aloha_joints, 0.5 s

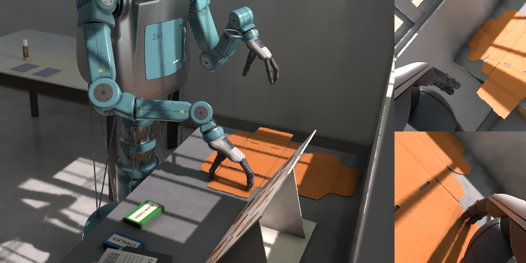R joints 35 27 -43 84 16 -58 29, 554 -200 11, 3 -8 -100, 99 16 1, 96, tips 14 -10 122, 20 108 121, 4 110 121. L joints 11 20 -8 143 13 -108 21, 383 231 188, 0 0 -100, -100 0 0, 96, tips 15 12 123, 21 -106 124, 4 -106 125. Torso joints 342. Base. Camera 1202 -1305 763, -52 74 -42, 80 59 5
[0.193, 0.342, -0.132, 2.503, 0.227, -1.888, 0.369, 1.00, 0.015, 0.012, 0.123, 0.021, -0.106, 0.124, 0.004, -0.106, 0.125, 0.606, 0.464, -0.757, 1.461, 0.284, -1.014, 0.513, 1.00, 0.014, -0.010, 0.122, 0.020, 0.108, 0.121, 0.004, 0.110, 0.121, 0.342, 0.000, 0.000, 0.000]

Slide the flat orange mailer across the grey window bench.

[0.196, 0.341, -0.132, 2.505, 0.228, -1.892, 0.369, 1.00, 0.015, 0.012, 0.123, 0.021, -0.106, 0.124, 0.004, -0.106, 0.125, 0.529, 0.565, -0.781, 1.612, 0.303, -1.020, 0.537, 1.00, 0.016, -0.023, 0.117, 0.021, 0.115, 0.118, 0.004, 0.116, 0.120, 0.342, 0.000, 0.000, 0.000]
